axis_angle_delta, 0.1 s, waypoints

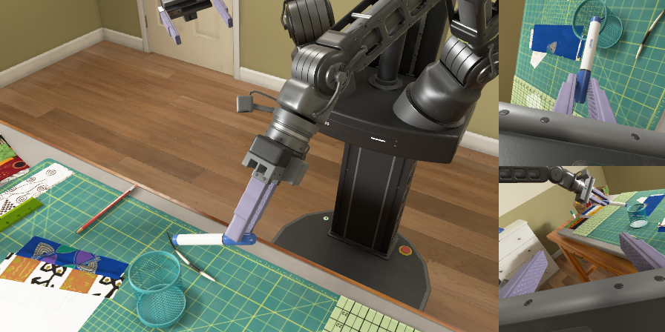R 335 -329 286, 56 80 -22, 79 -59 -18, 110. L 719 11 177, 62 -13 -77, -78 -4 -63, 19. Camera 1122 276 683, -67 -41 -62, -53 85 0

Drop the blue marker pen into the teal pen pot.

right position: 0.0 0.1 0.0; rotation: -0.62 -0.69 0.38 0.1
left position: 1.9 -2.4 2.6; rotation: 0.67 -0.29 -0.68 18.3; gripper: 0.1
